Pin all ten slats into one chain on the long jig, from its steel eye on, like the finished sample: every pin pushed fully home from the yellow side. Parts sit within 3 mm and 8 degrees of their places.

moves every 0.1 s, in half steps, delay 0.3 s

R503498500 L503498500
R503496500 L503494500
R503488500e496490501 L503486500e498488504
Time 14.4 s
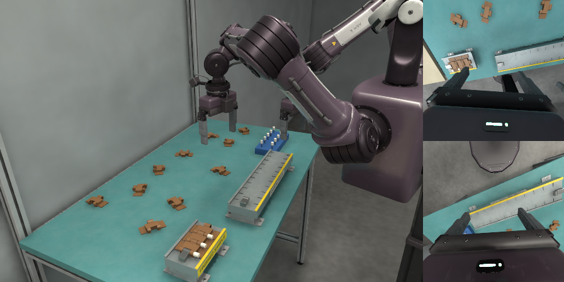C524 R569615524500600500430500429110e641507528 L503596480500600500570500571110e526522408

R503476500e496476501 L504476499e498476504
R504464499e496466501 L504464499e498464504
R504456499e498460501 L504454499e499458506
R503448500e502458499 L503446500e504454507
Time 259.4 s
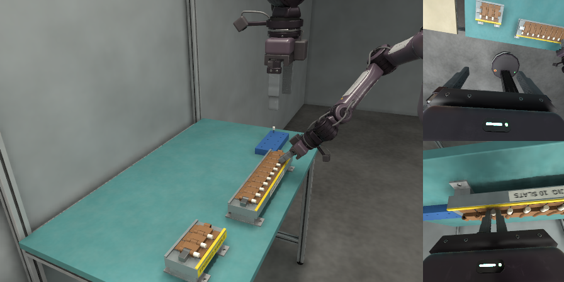C524 R564651544438571533453500412010e660561567 L535552423500600500540500592110e583477364

hold
R503486497501500502500
R509458495
R514446499504496499500
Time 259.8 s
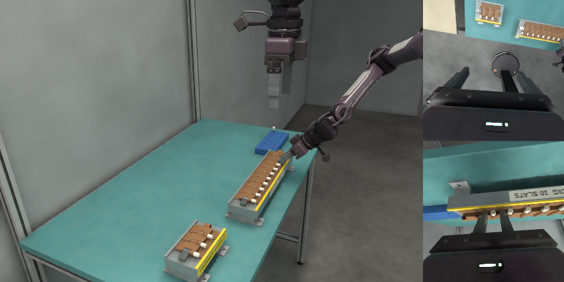C524 R564651545438571533453500412027e660561567 L535552423500600500540500592110e583477364

R513464513508490494500
R508486535516480484500
R506498560528464474500
R508502582536452465500
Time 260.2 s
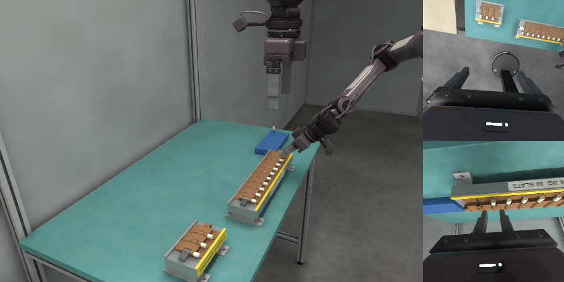C524 R565644544437570533454502411027e664558569 L535552423500600500540500592110e583477363

R509502596542444460500e498464510
R511500605545440458500e491466508
R512500606547440456500
R512500606547440453500
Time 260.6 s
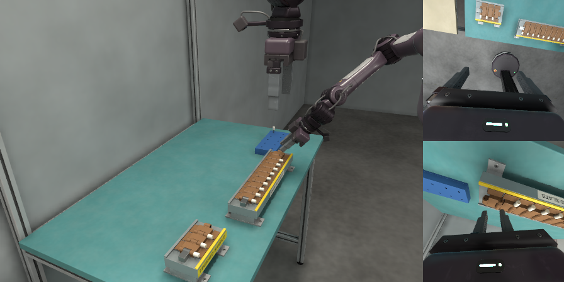C524 R567643557443575532481526405027e666552571 L535552423500600500540500592110e583477364

R511500605547438453500
R510498606548438455500
R511498608548440455500e466482500
R511496608548438455500
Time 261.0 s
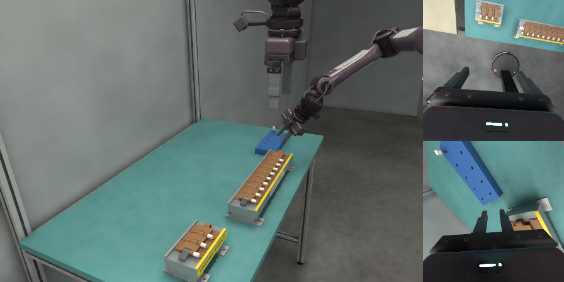C524 R569643584456582537544555429027e665546572 L535551423500600500540500592110e583477363

R508494607547438456500
R508496605547440456500
R508496605548440458500
R508506597545442460500
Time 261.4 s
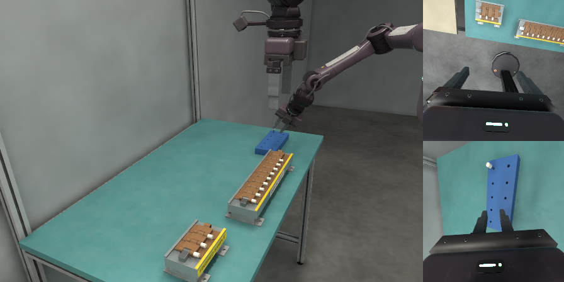C524 R571644609465581547586548482027e659542572 L535552423500600500540500592110e583477363

R506522583539450465500
R504530561530462473500e460542483
R502518534517478483500e481536487
R503504513509490492500
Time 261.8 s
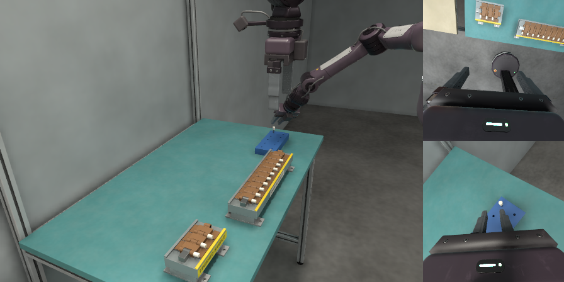C524 R573645632466574558593515534027e652542571 L535551423500600500540500592110e583477363

hold
hold
hold
R502500496
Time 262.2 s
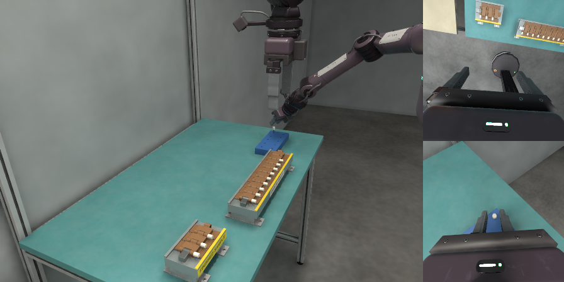C524 R573649639466571562587500549027e648548569 L535552423500600500540500592110e583477363

hold
hold
hold
hold
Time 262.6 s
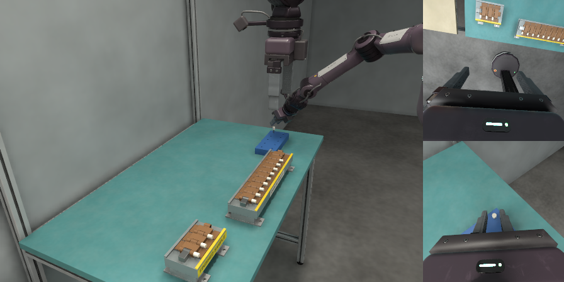C524 R573649639466571562587500549027e648548569 L535551423500600500540500592110e583477363

R503494495
hold
hold
hold
R500502497
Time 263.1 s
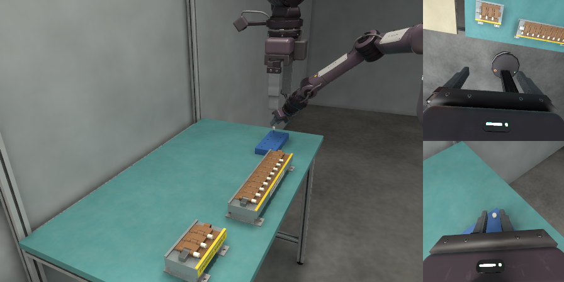C524 R573648639466571562587500549027e648548569 L535551423500600500540500592110e583477363

R502506499
R503514497
R503522497
R502524499
R502522499500500500473
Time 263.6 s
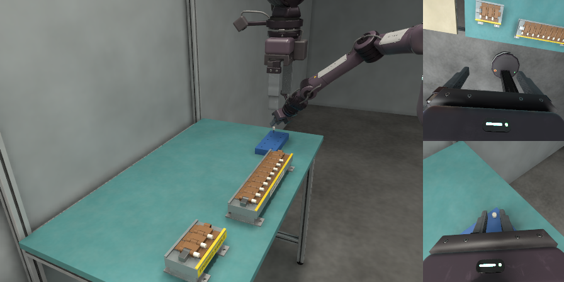C524 R573650639466571562587500549027e647548569 L535551423500600500540500592110e583477363

R500512497
R500504497
hold
hold
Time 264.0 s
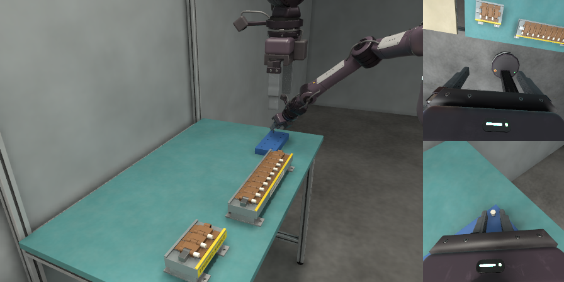C524 R574655639466571562587500549027e645553567 L535551423500600500540500592110e583477363

hold
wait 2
R502486496
R502474496
R503448497
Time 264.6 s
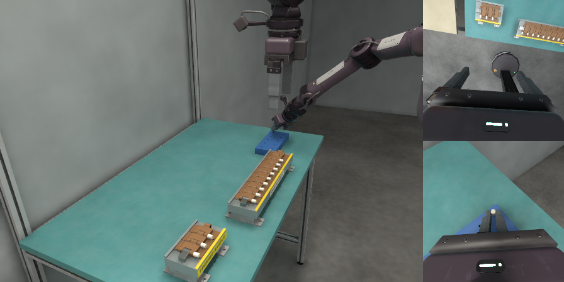C524 R573656639466571562587500549010e644554566 L535551423500600500540500592110e583477363

R502428496
R502432496498500501500
R502448490497504503500
R504470476490514510500
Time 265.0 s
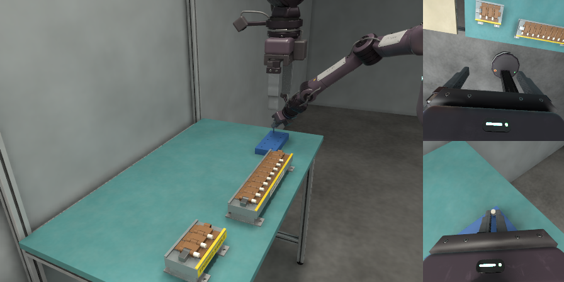C524 R573653639466571562587500549010e647549568 L535552423500600500540500592110e583477363

R504490458481524518500
R508500434470538527500
R510500411462550536500
R511500397458556540500e529498504
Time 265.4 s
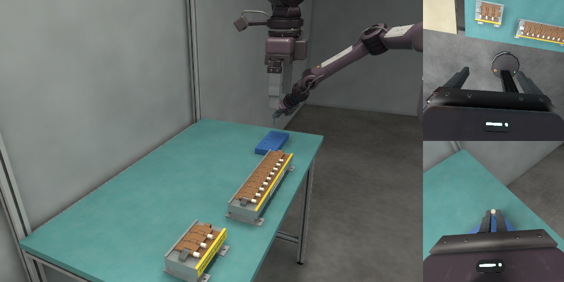C524 R574639637466572561589505544010e654542572 L535551423500600500540500592110e583477363

R512500392453560544500
R509498391452562545500
R509500391450562543500
R509500391450562543500
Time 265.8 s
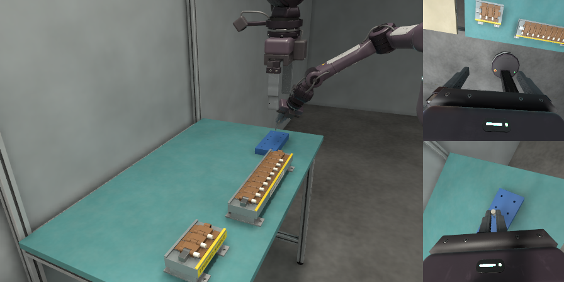C524 R575640622467577554594532512010e662542573 L535552423500600500540500592110e583477363

R508500393453562544500
R508500393453562544500
R508498393452562545500
R508496393452562545500
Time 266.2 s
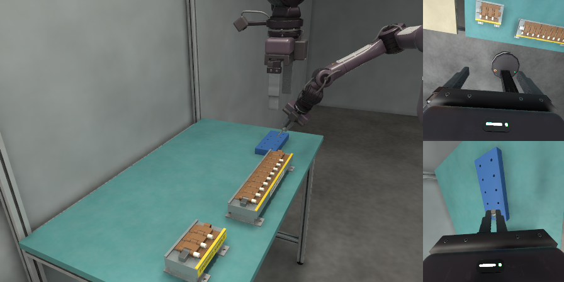C524 R577640598461582541570555455010e671543573 L535551423500600500540500592110e583477363

R506496394452560545500e510508497
R508498400455558542500e503512497
R506498407458556540500e497522497
R506504425465546534500e491528495
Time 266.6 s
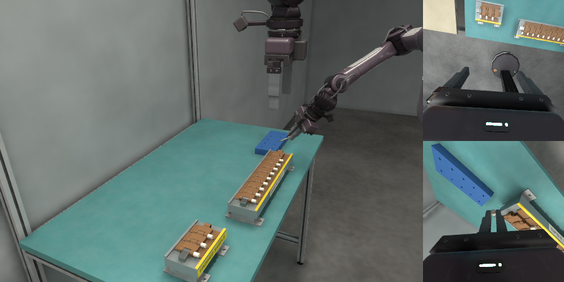C524 R578640571449580532510543410010e677544572 L535551423500600500540500592110e583477364

R505514447476532525500e485530494
R503536469486518514500e478530495
R501552486495508507500
R502546496
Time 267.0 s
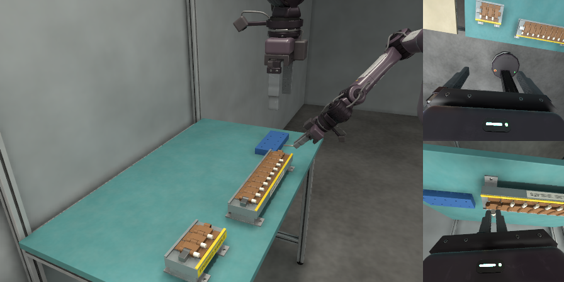C524 R579639553440574531467513407010e677548571 L535552423500600500540500592110e583477364

R503530497
R503514497
hold
hold
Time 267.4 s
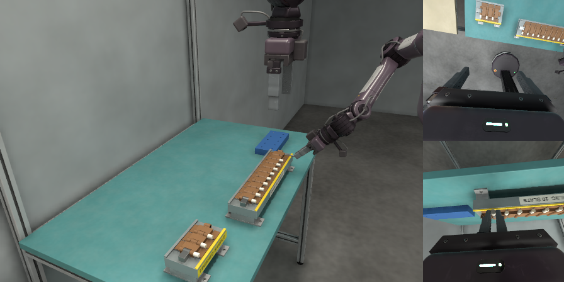C524 R579648547437571533454501411010e673555570 L535552423500600500540500592110e583477364

hold
R502498499498500501500
hold
R502498499
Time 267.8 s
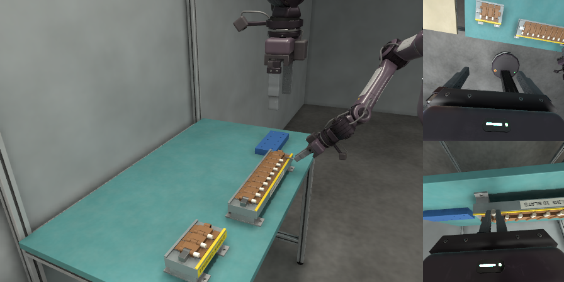C524 R580651547437571533455501411010e672556569 L535552423500600500540500592110e583477364

hold
hold
hold
R501500502
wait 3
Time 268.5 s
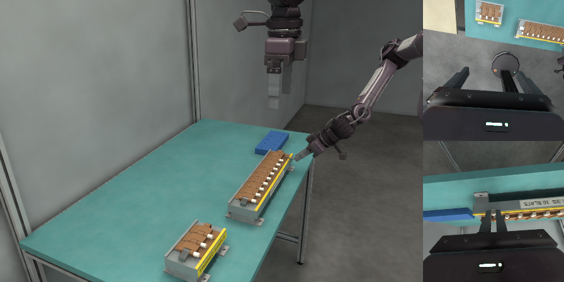C524 R580651547437571532455500411010e672556569 L535552423500600500540500592110e583477364

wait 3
R496498501
R490498503501502502500
R487498506
R485498507500502500500
R481498508
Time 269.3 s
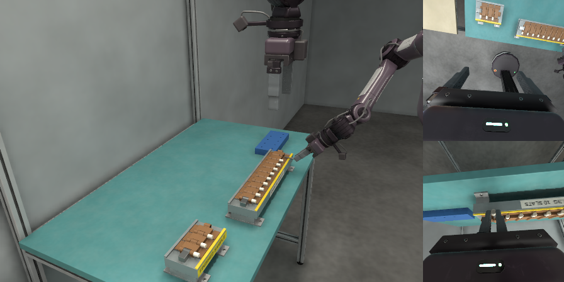C524 R579651547437571532455500411010e672556569 L535552423500600500540500592110e583477364

R481498508
R484498508
R484498508
R482498510
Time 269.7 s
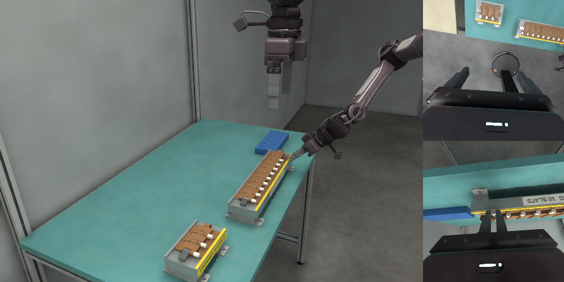C524 R575651549437570533453500412010e670557569 L535552423500600500540500592110e583477364

R482498510
R484498506
R487500506
R493500504
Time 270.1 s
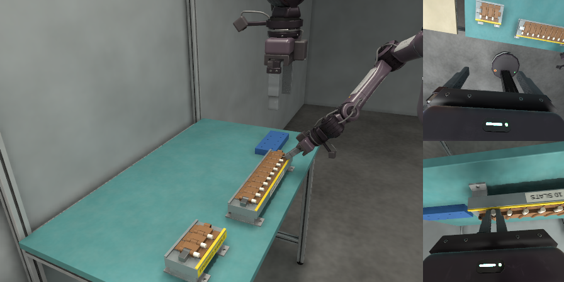C524 R571651552437570533453500412010e668558569 L535552423500600500540500592110e583477364

R496498501
hold
hold
R500500500500500500500
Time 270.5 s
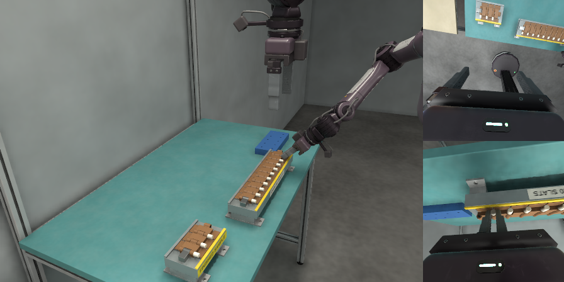C524 R568651553437571533453500412010e667558569 L535551423500600500540500592110e583477364

hold
hold
hold
R500500500500500500517
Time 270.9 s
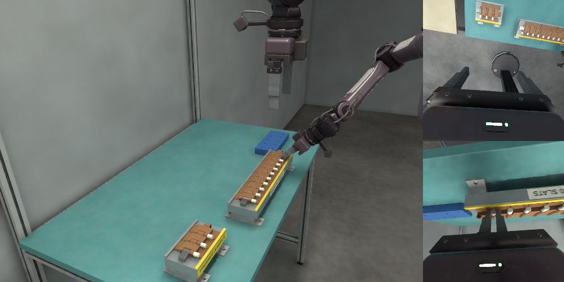C524 R568651553438571533453500412010e667558569 L535552423500600500540500592110e583477364

hold
hold
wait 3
R500498497
R505490496501500502500
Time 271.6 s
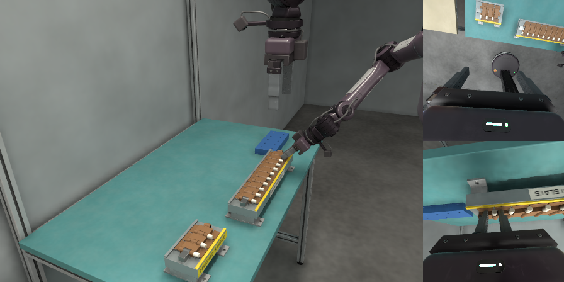C524 R568651554438571534453500412027e667558569 L535551423500600500540500592110e583477364

R512480493
R518472490
R518464490
R522448489
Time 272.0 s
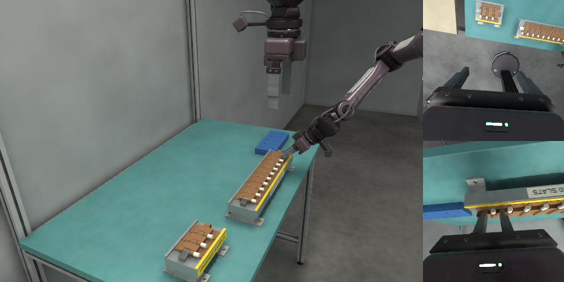C524 R568651553437570533453500412027e667558569 L535552423500600500540500592110e583477364

R530432486500500500540
R533422483500500500540
R533420483500500500540
R529432484500500500540
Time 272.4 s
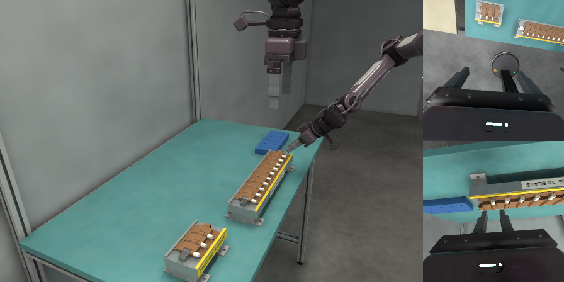C524 R573640550437570533453500412027e672554570 L535551423500600500540500592110e583477363

R524448488500500500540
R515466493500500500531
R506486498
R502496499
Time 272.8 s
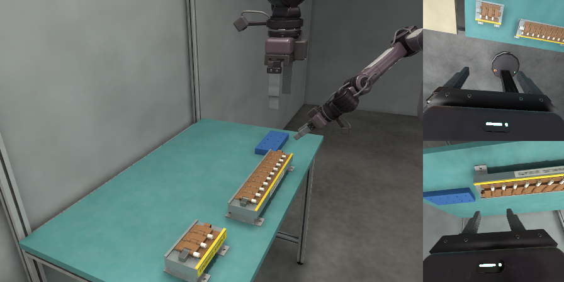C524 R580624547437570533453500412066e682545571 L535551423500600500540500592110e583477364

hold
hold
hold
hold
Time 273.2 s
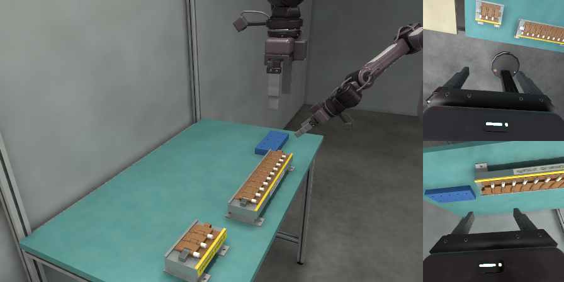C524 R581621547437570533453500412090e684543571 L535552423500600500540500592110e583477364

hold
hold
hold
hold
hold
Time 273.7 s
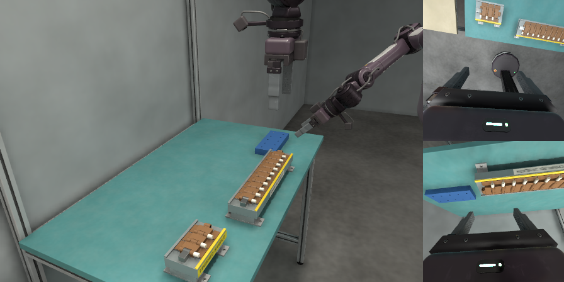C524 R581621547437570533453500412090e684543571 L535551423500600500540500592110e583477364

hold
hold
hold
hold
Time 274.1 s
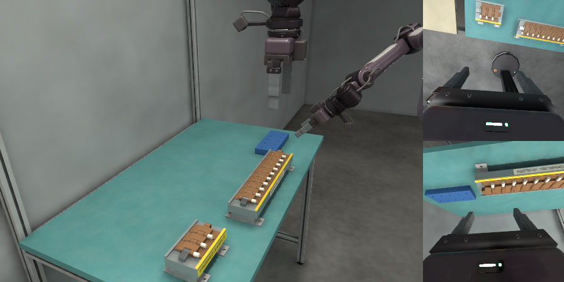C524 R581621547437570533453500412090e684543571 L535552423500600500540500592110e583477364

hold
hold
hold
hold
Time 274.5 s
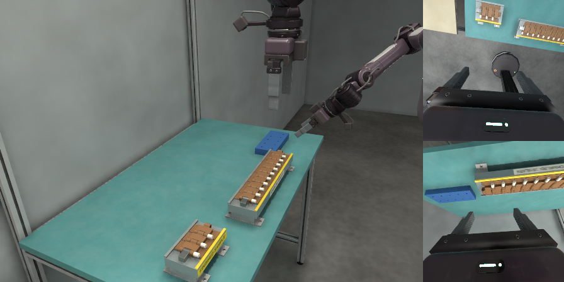C524 R581621547437570533453500412090e684543571 L535552423500600500540500592110e583477364

done
